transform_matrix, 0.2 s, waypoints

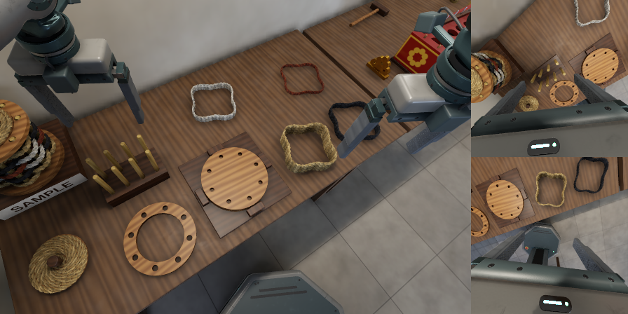R 439 -58 302, 0 0 -100, 0 -100 0, 128. L 560 463 268, 0 0 -100, 0 -100 0, 128. Base. Camera 235 249 701, 45 -9 -89, -9 -99 5
right matrix: 1.000 0.000 -0.002 0.439 0.000 -1.000 -0.002 -0.058 -0.002 0.002 -1.000 0.302; gripper: 0.128
left matrix: 1.000 0.000 -0.002 0.560 0.000 -1.000 -0.002 0.463 -0.002 0.002 -1.000 0.268; gripper: 0.128
base: 0.000 0.000 0.000

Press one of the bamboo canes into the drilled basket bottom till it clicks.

right matrix: 1.000 0.000 -0.002 0.438 0.000 -1.000 -0.002 -0.057 -0.002 0.002 -1.000 0.302
left matrix: 1.000 0.000 -0.002 0.560 0.000 -1.000 -0.001 0.464 -0.002 0.001 -1.000 0.267
base: 0.025 -0.055 0.101
